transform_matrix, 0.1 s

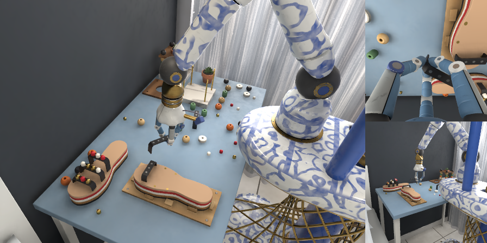R 414 196 894, 1 0 -100, 46 89 0, 2, tips 0 -9 147, 7 6 145, -7 6 145. Base. Camera 145 742 1490, 29 -70 -65, -90 -43 6
matrix: -0.888 0.459 0.013 0.414 0.459 0.888 -0.003 0.196 -0.012 0.003 -1.000 0.894; gripper: 0.002; thumb: 0.000 -0.009 0.147; index: 0.007 0.006 0.145; middle: -0.007 0.006 0.145
base: 0.000 0.000 0.000

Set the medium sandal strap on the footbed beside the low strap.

matrix: -0.981 0.193 0.009 0.401 0.193 0.981 0.000 0.235 -0.009 0.002 -1.000 0.897; gripper: 0.000; thumb: 0.000 0.001 0.142; index: 0.000 0.000 0.140; middle: 0.000 0.000 0.140
